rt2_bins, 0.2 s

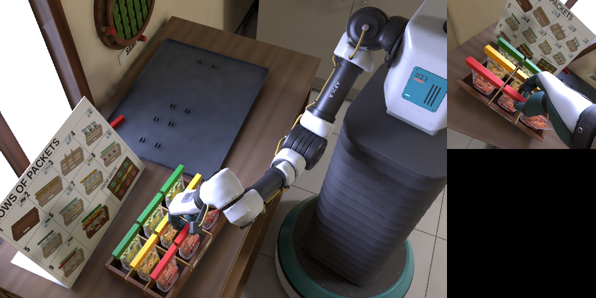R 581 -322 944, 7 14 -99, 23 -97 -12, 13, tips 17 35 125, 22 64 124, 5 62 121, -10 40 66, -22 39 59. Base. Camera 959 64 2044, -47 -34 -82, -59 80 0

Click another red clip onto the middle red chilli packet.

0 128 128 129 128 128 128 153 126 118 127 129 136 129 129 137 130 128 128 128 128 128 128 128 128 128
